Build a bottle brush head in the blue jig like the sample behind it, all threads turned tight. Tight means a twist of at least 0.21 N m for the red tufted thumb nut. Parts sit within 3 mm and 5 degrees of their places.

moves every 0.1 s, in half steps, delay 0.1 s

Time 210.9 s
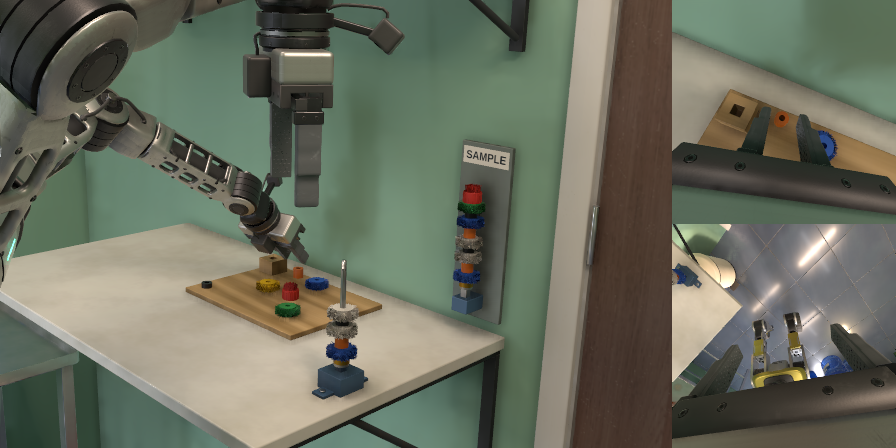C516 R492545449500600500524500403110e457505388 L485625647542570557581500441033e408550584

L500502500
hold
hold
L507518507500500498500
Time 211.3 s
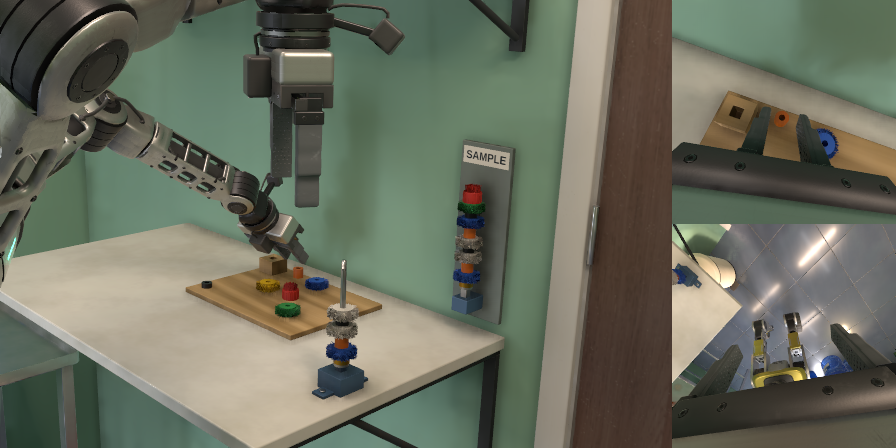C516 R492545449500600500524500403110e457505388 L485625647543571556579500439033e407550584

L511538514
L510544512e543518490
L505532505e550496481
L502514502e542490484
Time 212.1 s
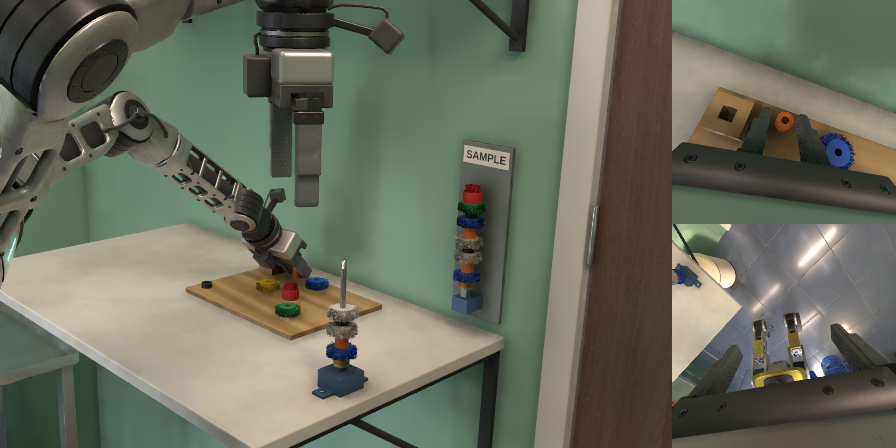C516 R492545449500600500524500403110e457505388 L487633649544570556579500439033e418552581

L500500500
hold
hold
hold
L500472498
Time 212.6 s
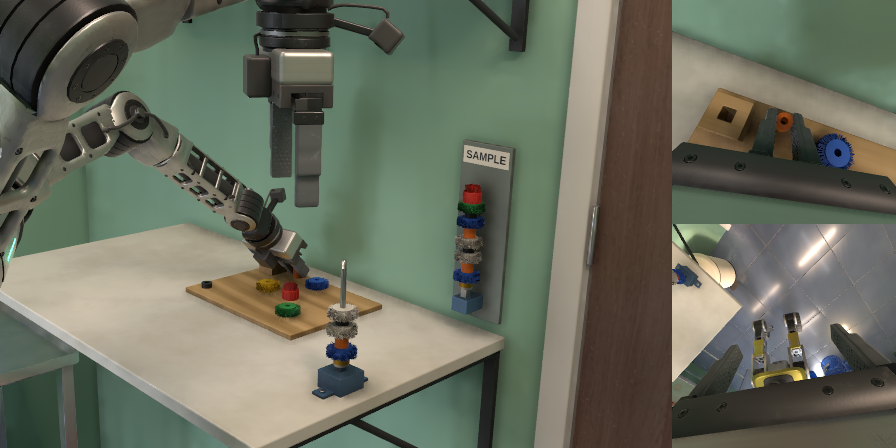C516 R492545449500600500524500403110e457505388 L487633649544570556579500439019e418552581

L501442494
L505420474498504500500
L509416451498510502500
L514430425500516502500
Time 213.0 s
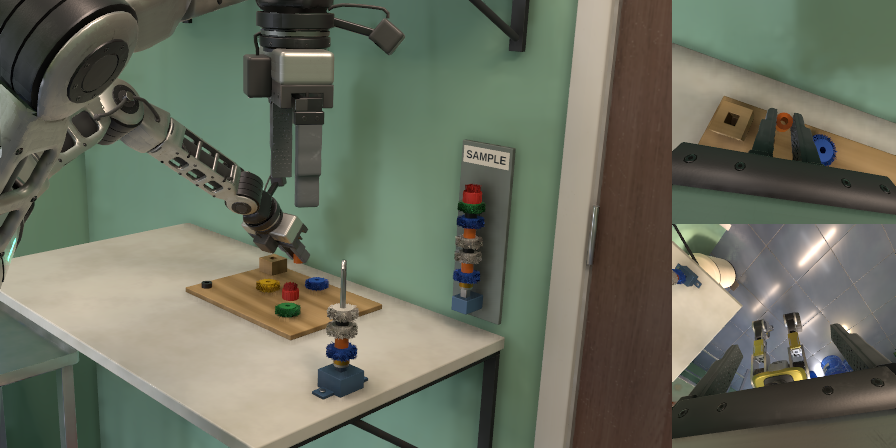C516 R492545449500600500524500403110e457505388 L487623647544570555578499438019e413545581

L518448406500520500500
L520458398500520500500
L518460394500520500500
L518460394500520500500
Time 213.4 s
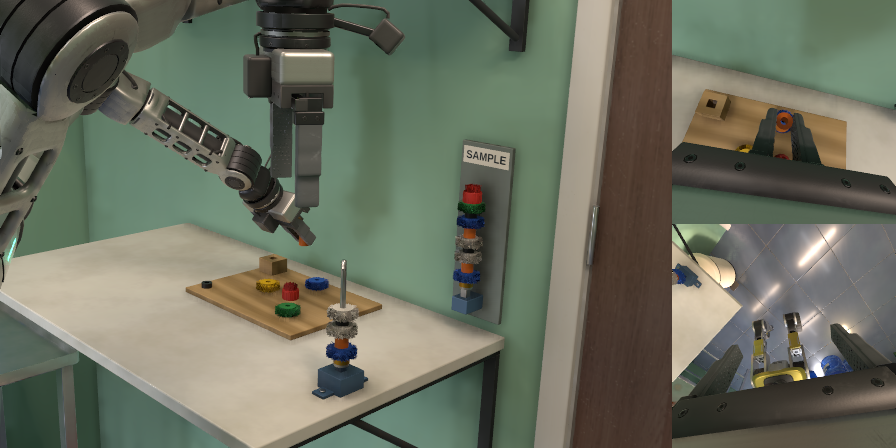C516 R492545449500600500524500403110e457505388 L491610629551571549569500428019e405534579

L520460394500520500500
L520460394498522500500
L520460396498522500500
L518460396500520500500
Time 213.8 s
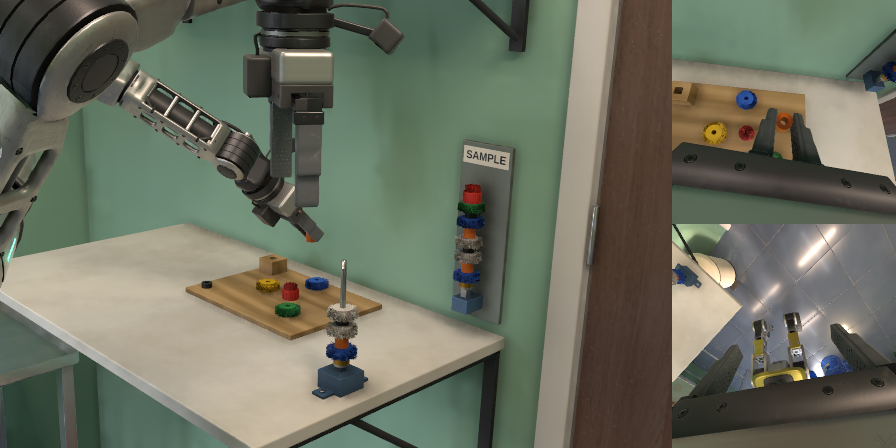C516 R492545449500600500524500403110e457505388 L495601606558570541558500418019e401526576

L518462394500520502500e494480487
L520460394500522502500e496488491
L520460396498522500500e496496497
L518458396500520500500e503492494
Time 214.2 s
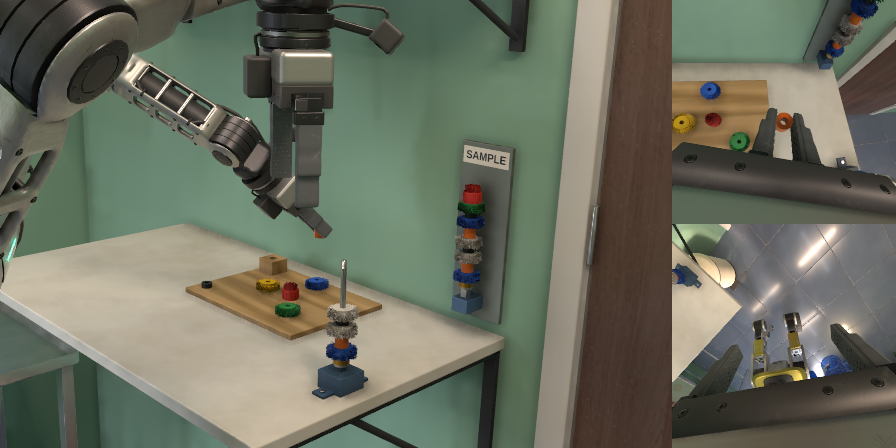C516 R492545449500600500524500403110e457505388 L499593584563571532545500411019e400521572

L518460396500520500500e509496496
L518466394500522500500e518494491
L519476392498520500500e525502495
L519488392498514500500e542510496
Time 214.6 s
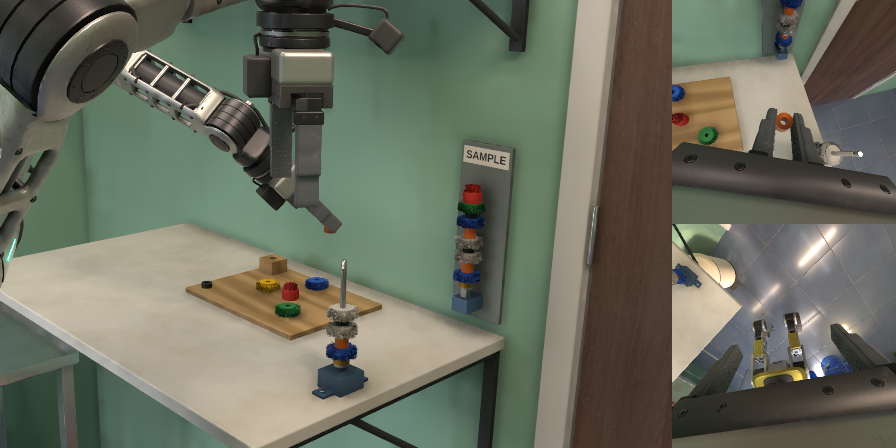C516 R492545449500600500524500403110e457505388 L503585561567571522531500405019e402520571

L518500396500508500500e556516496
L515508413e554516494
L510510439e542514494
L506506469
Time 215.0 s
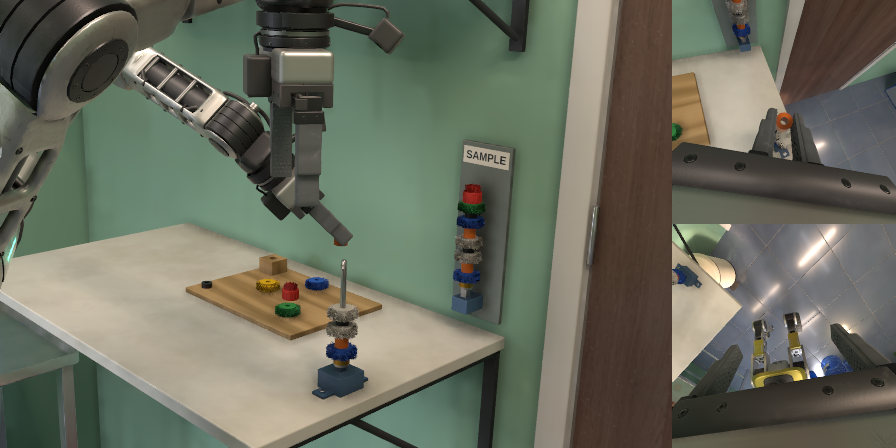C516 R492545449500600500524500403110e457505388 L507584540568571517524501403019e413522570

L502502490
hold
hold
hold
hold
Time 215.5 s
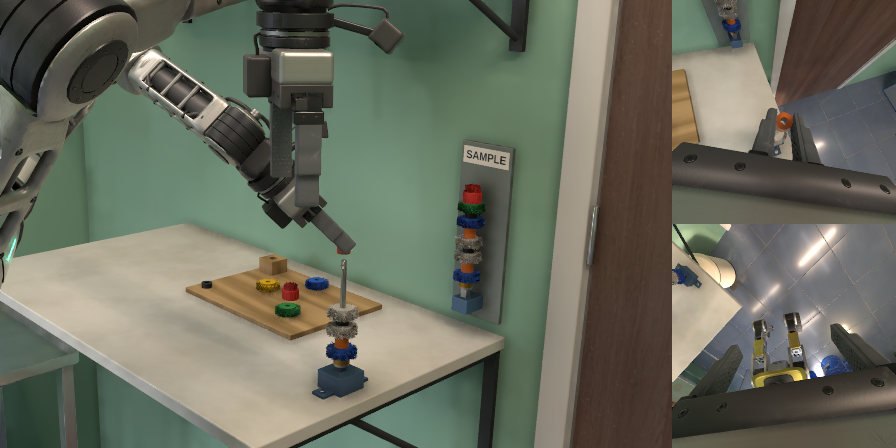C516 R492545449500600500524500403110e457505388 L507585536569571517524500403019e416523569

L502500502
hold
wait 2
L500510500
L498520500
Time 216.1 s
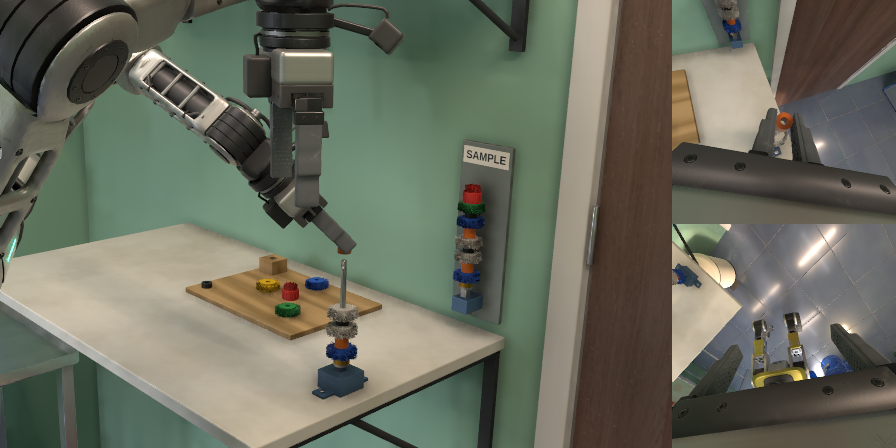C516 R492545449500600500524500403110e457505388 L507585536568571517524500403019e416523569

L498524500
L500526500
L500542500
L498566502
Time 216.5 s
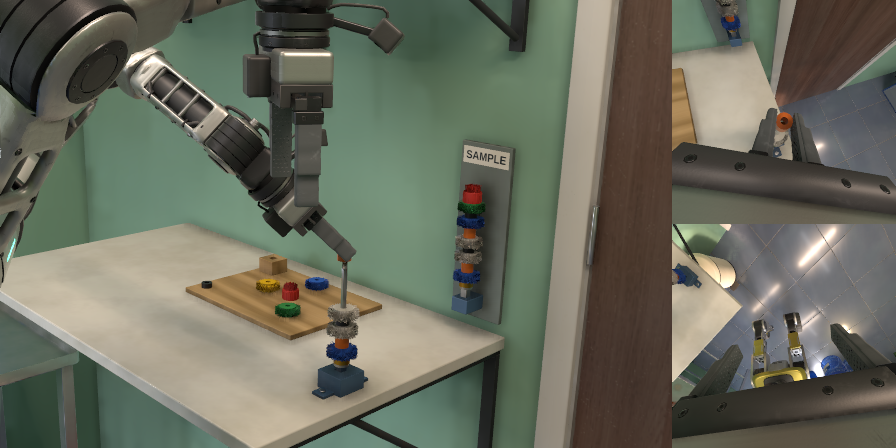C516 R492544449500600500524500403110e457505388 L508587536570570517524500403019e417524569

L495592505
L504570503e527534507
L498544500
L498526500498500500513
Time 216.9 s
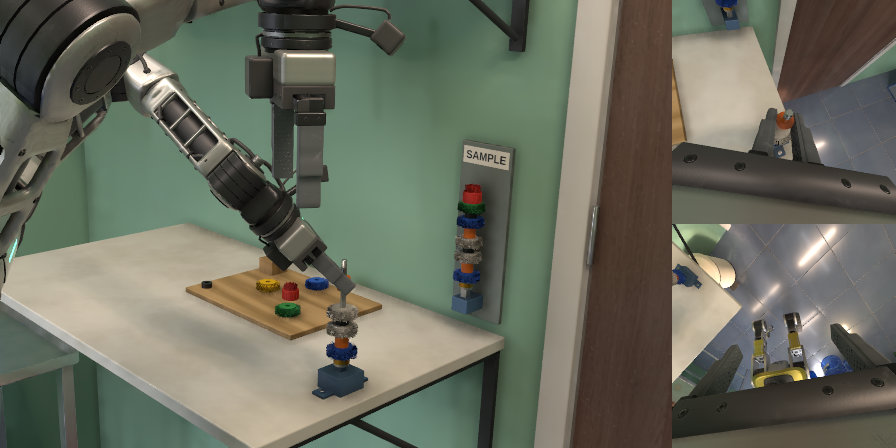C516 R492545449500600500524500403110e457505388 L508601536568571517524500403019e422529570

L500512500
L500504500500500500500
hold
hold
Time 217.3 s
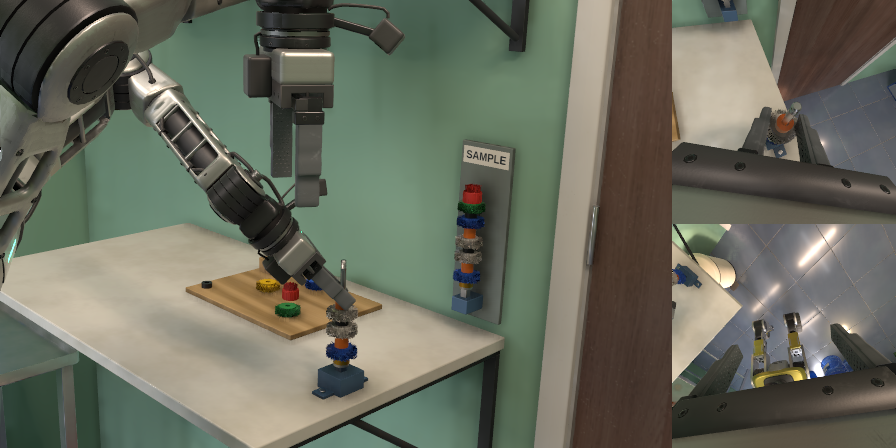C516 R492545449500600500524500403110e457505388 L507604536569571516524500403032e423531571

hold
L477498494
L451496493500500500503
L437498512500496500500
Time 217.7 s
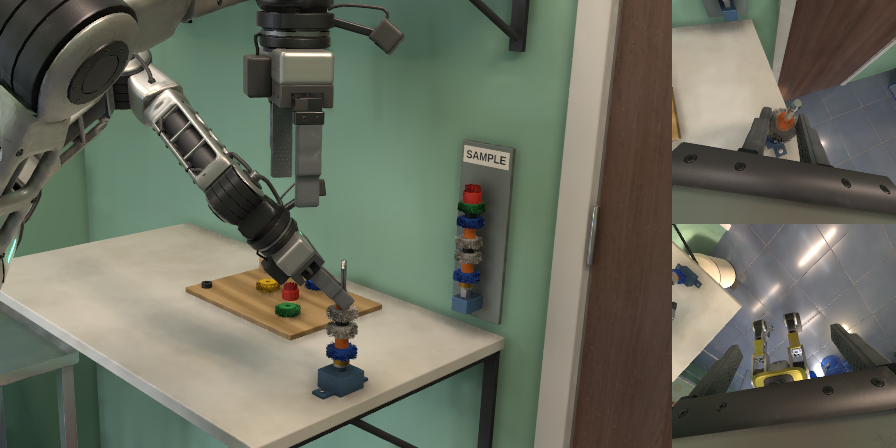C516 R492545449500600500524500403110e457505388 L506605535568571517524500403032e423531571

L442504540500490500500
L464512571500486500500e444528538
L489520591500484500504e450536537
L501524602500482500500e458534529
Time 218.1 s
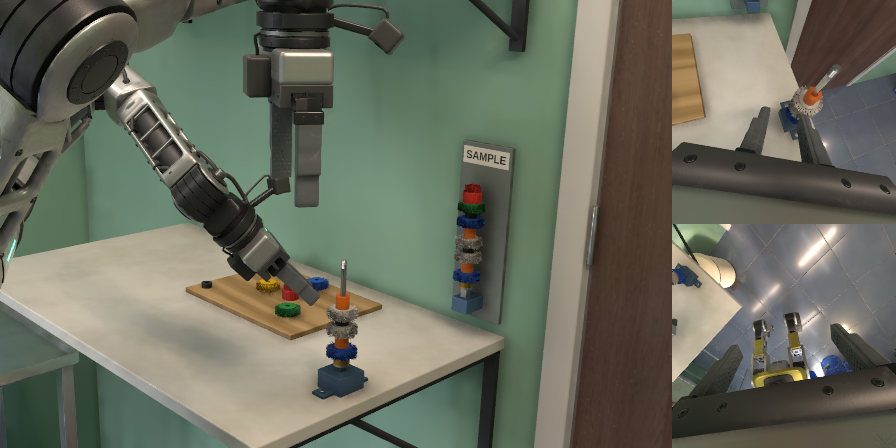C516 R492545449500600500524500403110e457505388 L494605543568571521529500404035e412534577

L502524604500482500503e461528521
L502520604500482500500e464530520
L501520604500482500500e468528516
L501522602500480500500e477524512
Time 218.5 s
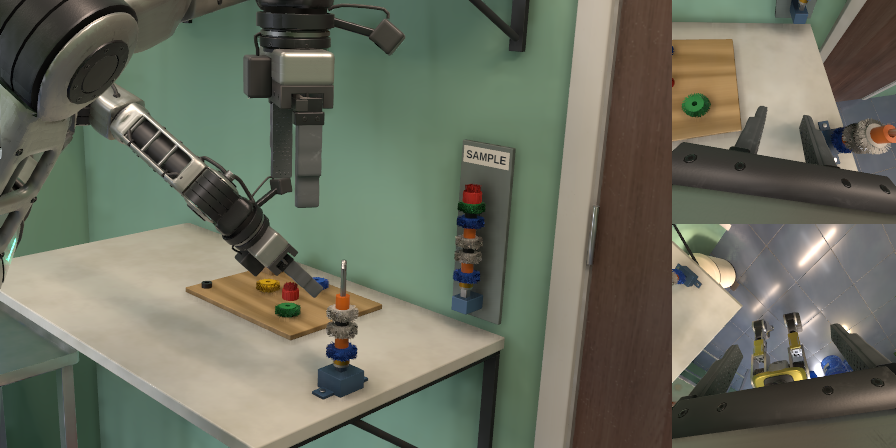C516 R492545449500600500524500403110e457505388 L495610565564571529541499409042e403540583

L501522602502480500505e484522509
L501522602502482500500
L501522604500482500503
L501522602500482500500
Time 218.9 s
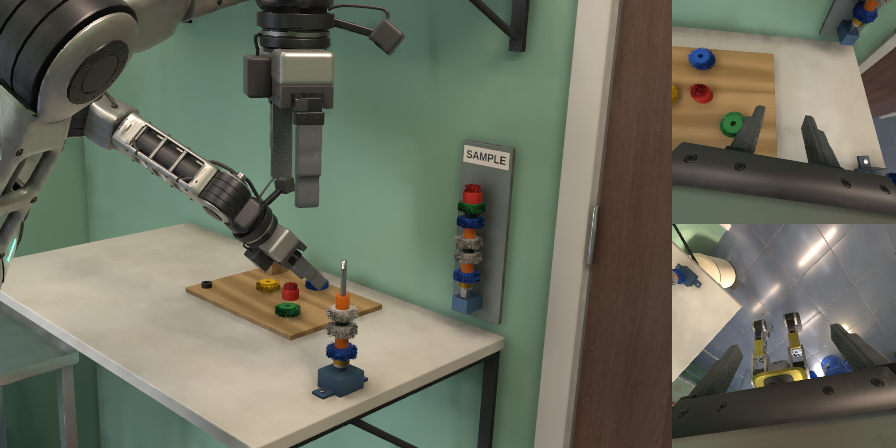C516 R492545449500600500524500403110e457505388 L495615587560571538554500416047e399545585

L501522602500482500500
L501520602500482500500
L501520602500482500505e522512500
L501522602502482500500
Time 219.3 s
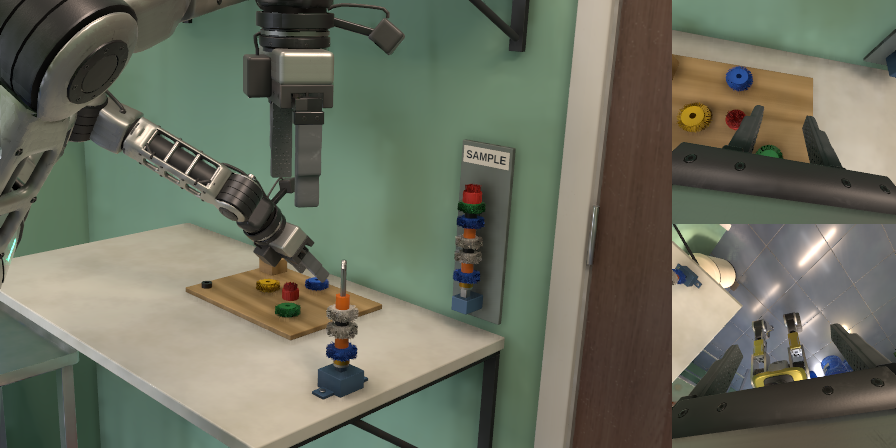C516 R492545449500600500524500403110e457505388 L495619609554571545564500423050e401547585

L500522596502482500500
L501516578500486500500
L500510555500490498500
L499504528
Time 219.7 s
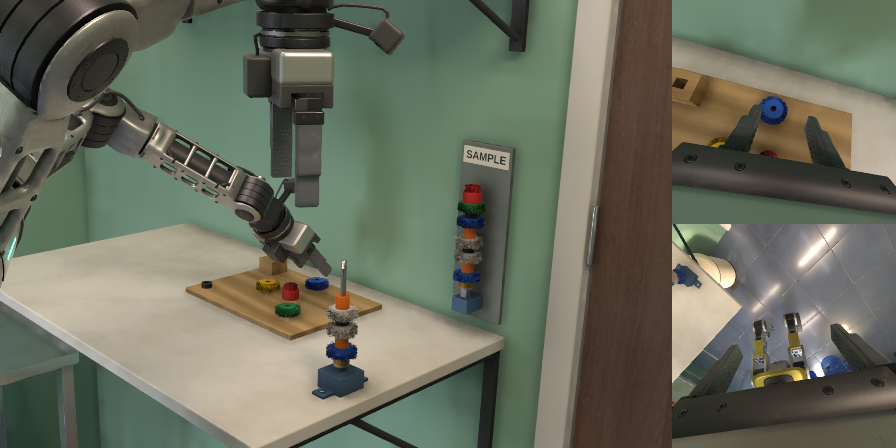C516 R492545449500600500524500403110e457505388 L495624629548571551573500432055e408549584

L500502508500498500500
hold
hold
hold
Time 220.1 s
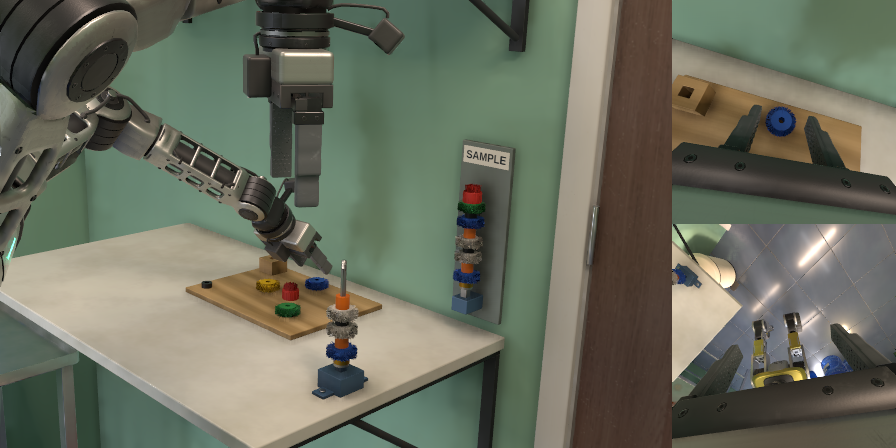C516 R492545449500600500524500403110e457505388 L495625632547571553575500434055e410549584

hold
hold
L498500498
hold
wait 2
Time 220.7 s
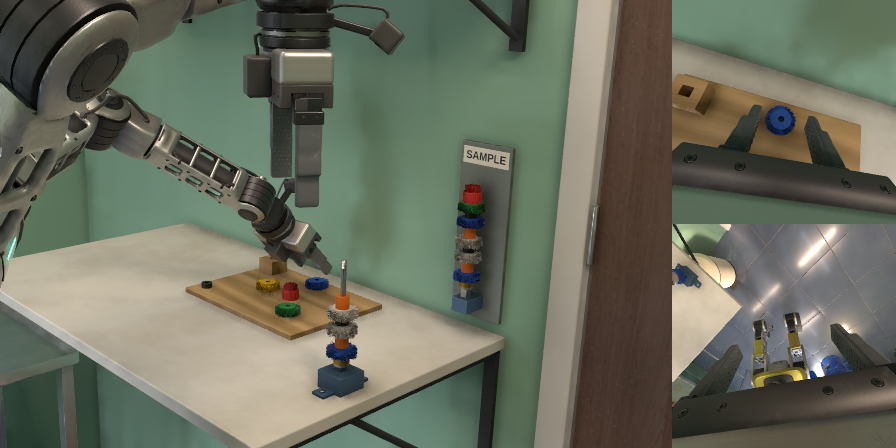C516 R492545449500600500524500403110e457505388 L494625632547571553575500434055e409549584

L505514505
L508528510e532502490
L510532510e539502487
L509528508e528508491
